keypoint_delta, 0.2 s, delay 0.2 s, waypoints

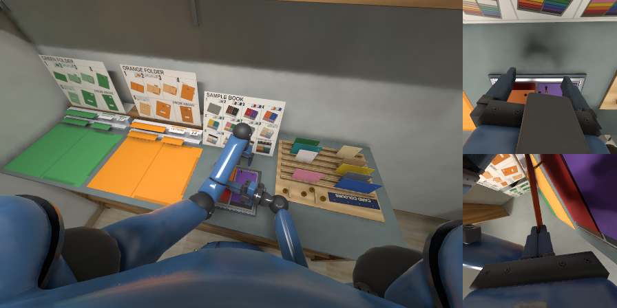R -14 632 289, -90 8 43, -10 92 -39, 5. L 47 668 445, 2 100 8, 91 2 -41, 94. Base. Camera 731, 0 81 58, 100 0 0

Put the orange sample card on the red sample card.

R499521499502502500502494504 L500500500500499501500499500 B500500500
